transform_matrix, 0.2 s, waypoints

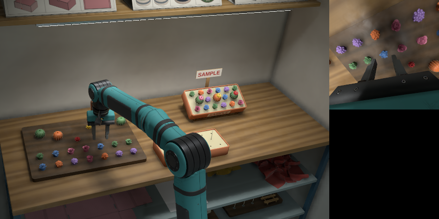R 716 278 86, -1 0 -100, -1 100 0, 43. Base. Camera -756 440 1190, 81 -24 -54, -22 -97 10
matrix: -1.000 -0.009 -0.006 0.716 -0.009 1.000 -0.003 0.278 0.006 -0.003 -1.000 0.086; gripper: 0.043
base: 0.000 0.000 0.000

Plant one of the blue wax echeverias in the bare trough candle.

matrix: -1.000 0.000 -0.001 0.718 0.000 1.000 -0.001 0.277 0.001 -0.001 -1.000 0.070
